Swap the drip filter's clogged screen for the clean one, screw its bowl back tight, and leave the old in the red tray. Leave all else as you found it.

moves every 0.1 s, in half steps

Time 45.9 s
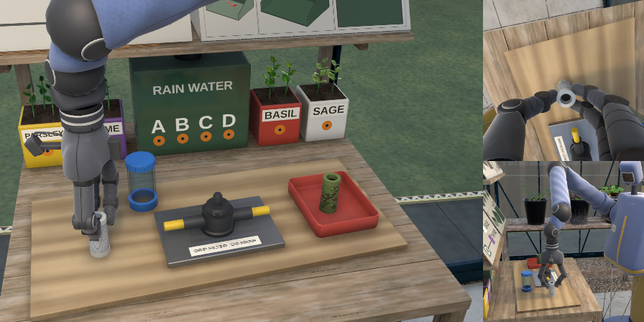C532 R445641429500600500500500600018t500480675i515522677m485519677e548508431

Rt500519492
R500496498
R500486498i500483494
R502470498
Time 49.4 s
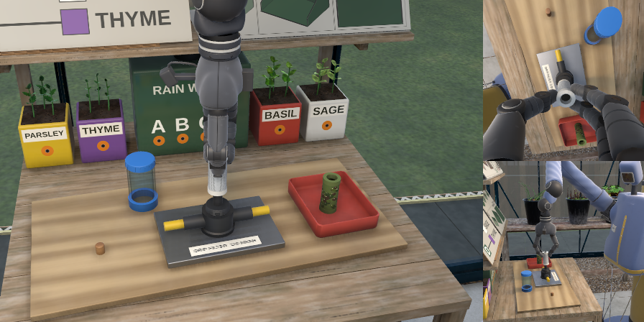C532 R492618443500600500500500600017t500480675i515521677m485519677e596489442

R500516498
R500520496
R498522496
R498518496
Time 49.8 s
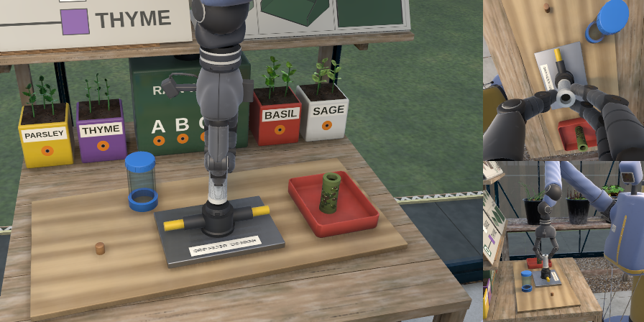C532 R493623443500600500501500600017t500480675i515521677m485519677e595491444

R500512496e496506504
R500504496
hold
hold
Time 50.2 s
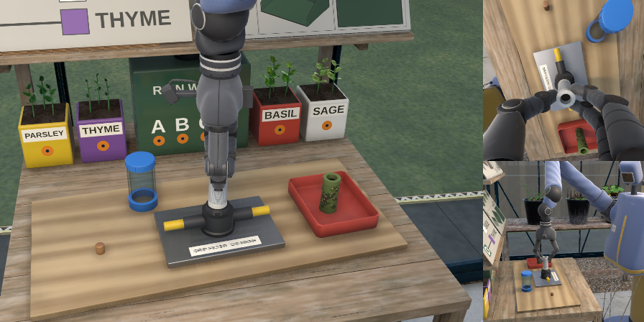C532 R493625443500600500500500600017t500480675i515521677m485519677e594491443

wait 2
Rt500510496i500491497m500492497
Rt500500499i500499500m500499500
R498496496t500499500i500501500m500501500
Rt500498500i500503500m500503500
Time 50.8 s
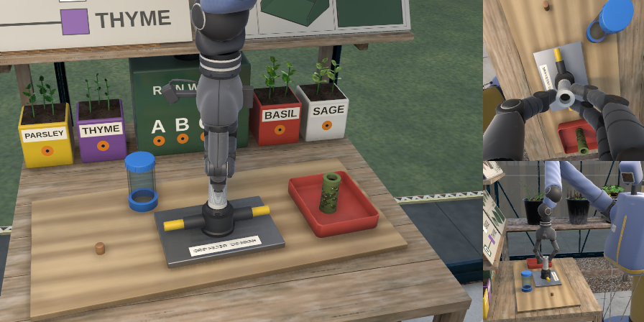C532 R493625443500600500500500600021t500478675i515522677m485520677e594491443

R498494498t500497500i500504500m500504500
R500492498t500492500i500508500m500510500
R500484498t500482500i500518500m500520500
R498474498t500476501i500523501m500525501
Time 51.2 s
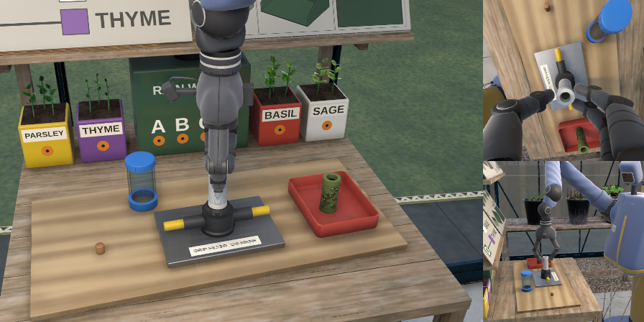C532 R493624443500600500500500600039t500469675i515531678m485530677e595490443

R494452500t500479501i500519500m500521500
R486436505i500511500m500512500
R458446523
R427470539500502500500
